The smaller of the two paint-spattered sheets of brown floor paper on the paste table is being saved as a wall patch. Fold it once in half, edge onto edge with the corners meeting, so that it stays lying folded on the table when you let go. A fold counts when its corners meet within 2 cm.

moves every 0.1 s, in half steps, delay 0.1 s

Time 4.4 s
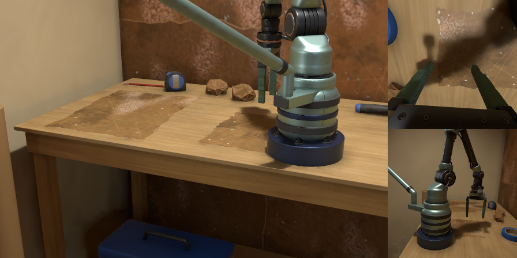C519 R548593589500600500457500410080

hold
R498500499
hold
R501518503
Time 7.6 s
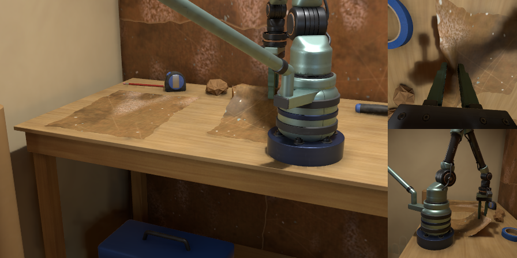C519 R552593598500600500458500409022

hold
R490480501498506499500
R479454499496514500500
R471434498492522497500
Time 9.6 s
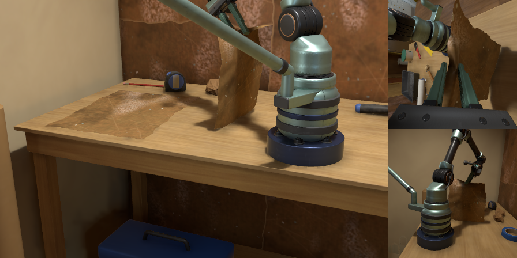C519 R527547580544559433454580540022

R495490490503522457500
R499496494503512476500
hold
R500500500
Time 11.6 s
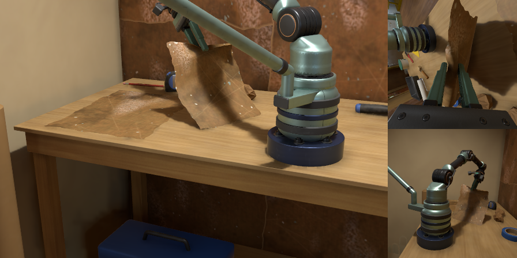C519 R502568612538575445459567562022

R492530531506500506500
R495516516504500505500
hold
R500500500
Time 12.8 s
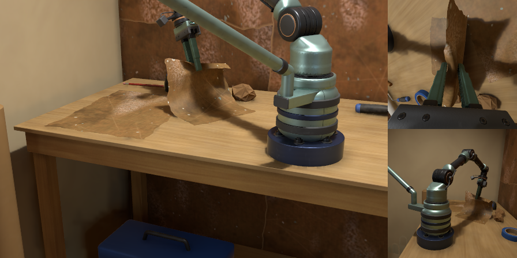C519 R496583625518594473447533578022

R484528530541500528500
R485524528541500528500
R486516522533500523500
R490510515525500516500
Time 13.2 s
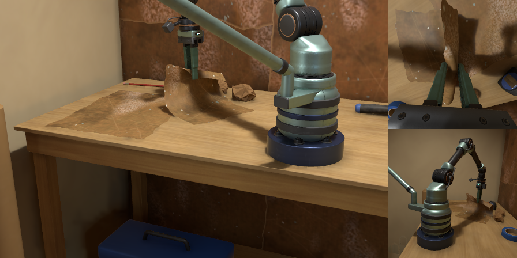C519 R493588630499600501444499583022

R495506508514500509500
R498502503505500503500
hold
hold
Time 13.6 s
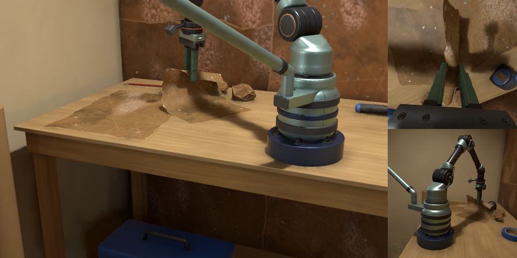C519 R492588632495600507444491582022

R497504501514500509500
R494510501529500521500
R493512500541500528500
R492512502546500532500
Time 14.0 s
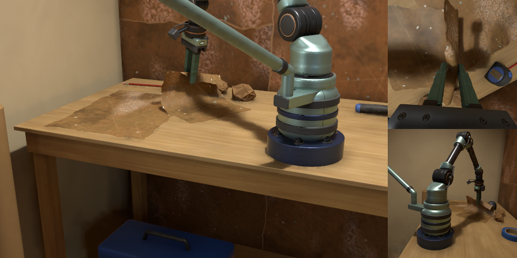C519 R491590632483595526446469579022

R493510503550500534500
R494508501550500534500
R496506500546500532500
R498506499545500530500
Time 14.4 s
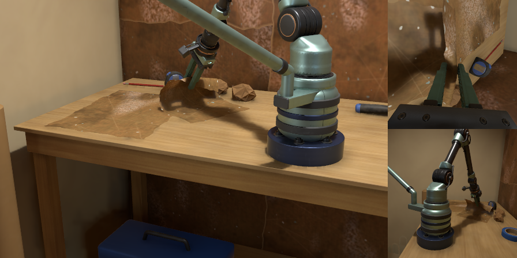C519 R490592631460570559461428558022

R500506500546500532500
R503506499546500532500
R506506494540500527500
R509504489529500521500
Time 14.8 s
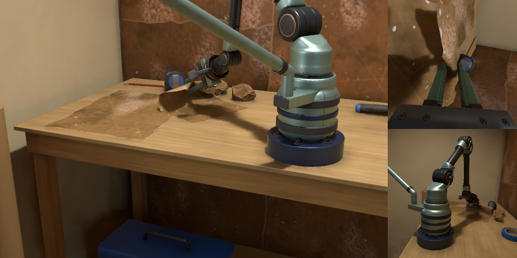C519 R491594630449542575476409535022

R514506485519500512500
R518508478
R524510473
R531512465501502498500
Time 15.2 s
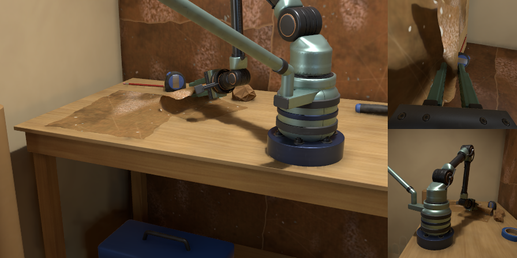C519 R496596625448533578481406527022

R536510461
R536510461499502497500
R530508467
R524506473
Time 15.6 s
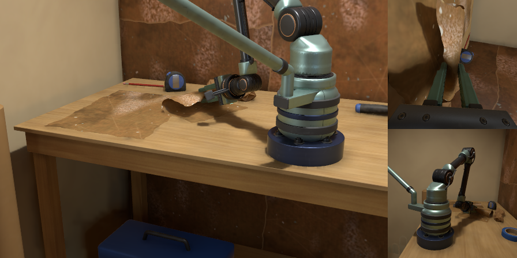C519 R503598617449534579480406527022

R516504482
R507502493
hold
hold
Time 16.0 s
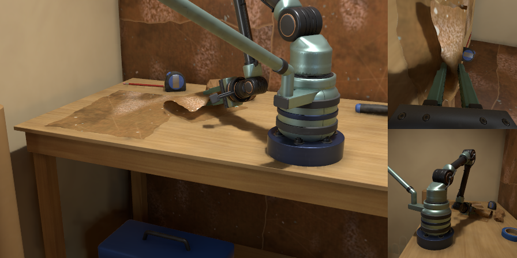C519 R505598615449534579480406527022

R503504499486500489500
R507510497472500477500
R509512494463500472500
R510514492459500472500
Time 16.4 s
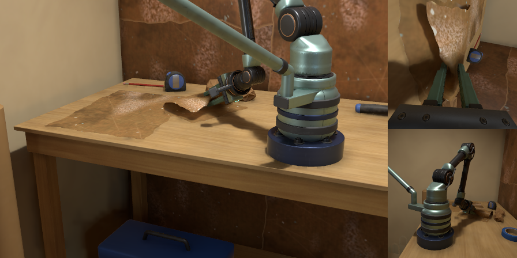C519 R506600614456557569466418546022

R509514494455498470500
R506514494456498468500
R506512494455496470500
R504512493452496467500
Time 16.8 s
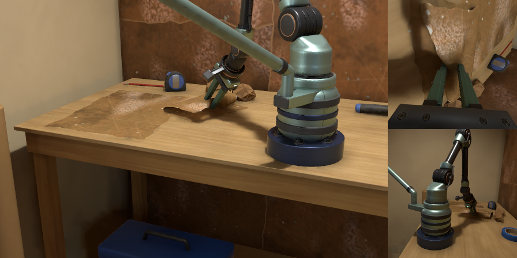C519 R507603614472585545449447568022

R504512493450496466500
R504516493450496466500
R504518493451496469512
R506514490458498473500
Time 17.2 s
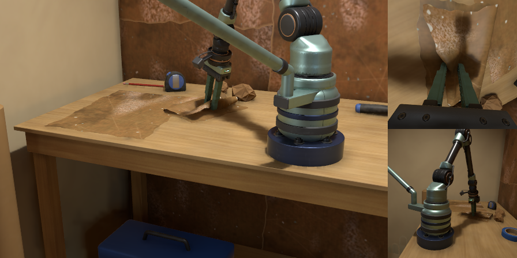C519 R507606613493599511439487578033

R510510488468500480536
R513508482476500485500
R516504479483500489523
R517498477488500493500
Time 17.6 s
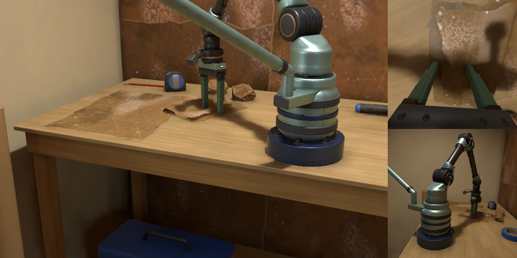C519 R510607610503600496438505579080

R516496479490500494500
R510498488
hold
hold
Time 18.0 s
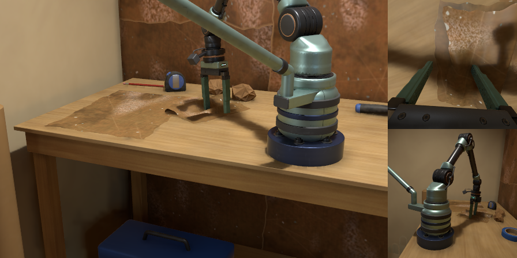C519 R512607607505599491439510578080

hold
R495502504502500501486
R492504509503500502483
R492504509505500503500
R497504505508500505500
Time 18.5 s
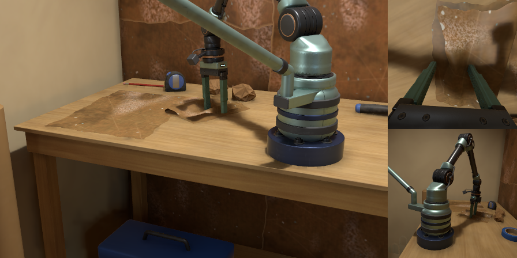C519 R511607608504600494438508578063

R499506502512500507500
R500506500514500509494
R503502495
R509500489503500502494
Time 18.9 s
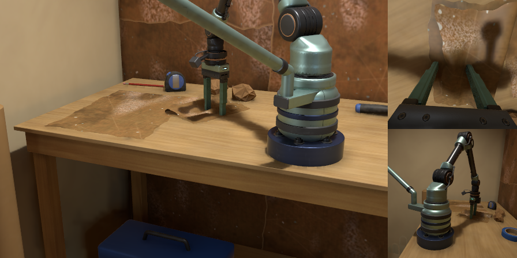C519 R511608608499600502438498579057

R512500484
R513500482
R511502486
R509502489
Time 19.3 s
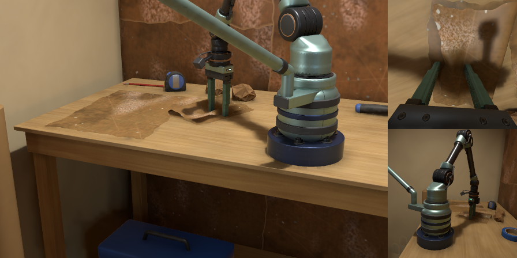C519 R513608605498600503438497579051

R507502493
hold
hold
hold
R500502500502500501500
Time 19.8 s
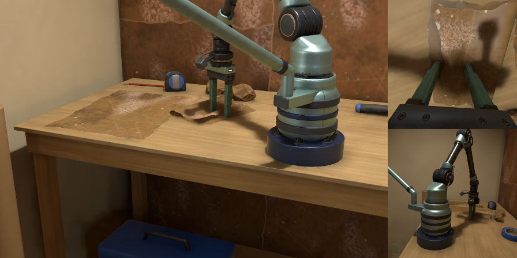C519 R514608604499600502438497579051

R501502498503500502492
R504502493
R510502488
R512502484500500500497
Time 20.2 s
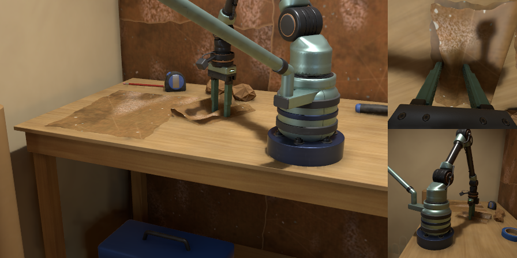C519 R516608602498600504438496579040

R512502484
R511502486502500501500
R509502489
R507502493500500500500
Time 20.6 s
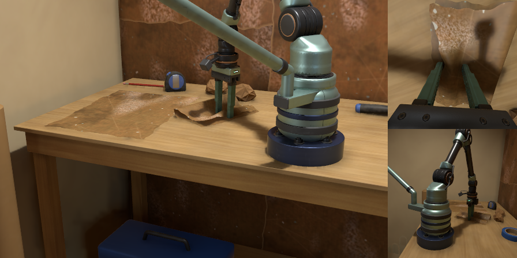C519 R517608600497600504438495578040

hold
R501502498500500500503
R500502500500500500503
R500502500500500500503
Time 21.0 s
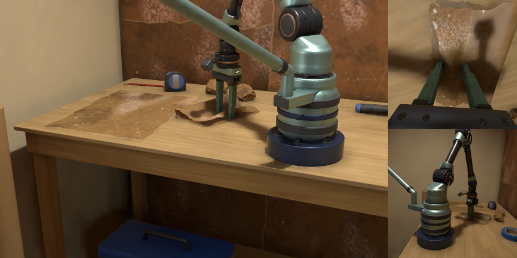C519 R518608599498600504438495578043

R500502500500500500497
hold
hold
hold
R501480503498498499509
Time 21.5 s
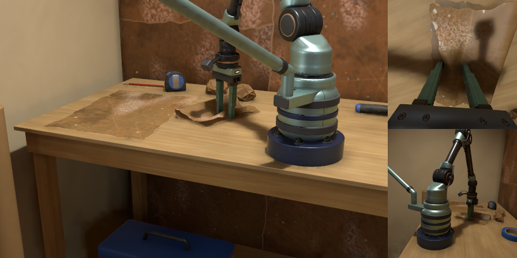C519 R518608599498600504438496578040

R500458504498496499516
R500450504498496499500
R501454503497496498500
R501472503
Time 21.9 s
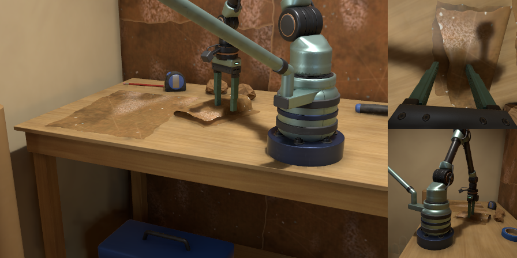C519 R518599600499600502436497577056

R501490503
hold
hold
hold
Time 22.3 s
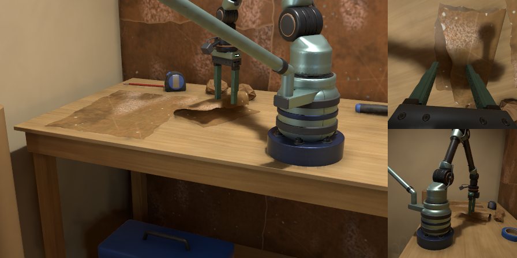C519 R518597600499600502436498576056

R505496508500512500513
R507492516498526499524
R507492519498528499500
R508498514497524498500
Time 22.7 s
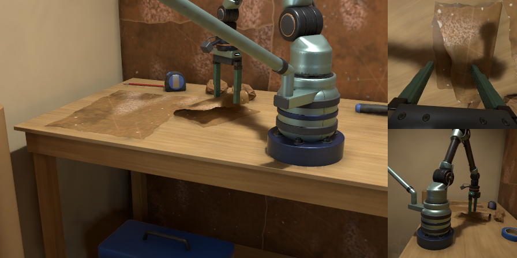C519 R519596603500600501447499585080

R506518506497514498500
R503538499497506498500
R501550498
R502552497498500499500
